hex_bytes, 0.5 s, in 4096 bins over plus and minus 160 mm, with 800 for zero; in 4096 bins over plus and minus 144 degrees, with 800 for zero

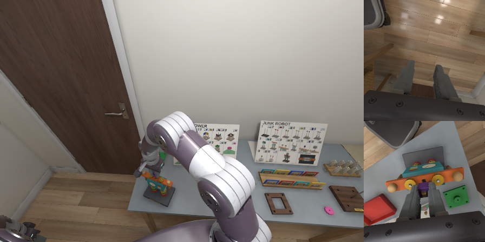R -132 723 387, 1 100 0, -93 1 38, 19. L -639 859 135, 1 100 0, -100 1 3, 38. Base. Head -17 43. Camera 1739, 0 68 73, 100 0 0

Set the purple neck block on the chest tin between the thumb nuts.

81C7F4860800800800E1B800800800800800800991800800800800800
